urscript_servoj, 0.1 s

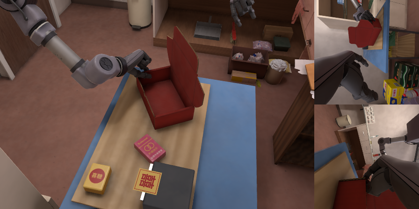R joints -47 43 98 -60 60 9, 183 -257 883, 54 46 -71, -42 87 25, 0, tips 13 34 125, 21 52 125, 5 45 63, -12 43 56, -28 40 51. L joints -12 15 115 -114 65 65, 398 105 994, 71 -22 -67, 19 97 -11, 51, tips 15 -2 125, 25 -92 126, 5 -44 74, -11 -40 66, -27 -38 60. Torso joints 549. Base. Camera 601 -835 1515, -36 55 -75, 84 55 0
servoj([-0.8264, 0.7547, 1.7169, -1.0499, 1.0513, 0.1529]) # right
rq_move(255) # right
set_thumb([0.013, 0.034, 0.125]) # right
set_index([0.021, 0.052, 0.125]) # right
set_middle([0.005, 0.045, 0.063]) # right
set_ring([-0.012, 0.043, 0.056]) # right
set_little([-0.028, 0.040, 0.051]) # right
servoj([-0.2159, 0.2673, 2.0134, -1.9858, 1.1324, 1.1259]) # left
rq_move(119) # left
set_thumb([0.015, -0.002, 0.125]) # left
set_index([0.025, -0.092, 0.126]) # left
set_middle([0.005, -0.044, 0.074]) # left
set_ring([-0.011, -0.040, 0.066]) # left
set_little([-0.027, -0.038, 0.060]) # left
set_torso([0.549])
set_base([0.000, 0.000, 0.0000])

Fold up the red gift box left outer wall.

servoj([-0.8613, 0.6976, 1.7627, -1.0402, 0.9461, 0.1658]) # right
set_thumb([0.018, 0.049, 0.120]) # right
set_index([0.020, 0.041, 0.120]) # right
set_little([-0.027, 0.040, 0.051]) # right
set_thumb([0.015, -0.002, 0.124]) # left
set_ring([-0.011, -0.040, 0.065]) # left
set_little([-0.027, -0.037, 0.060]) # left
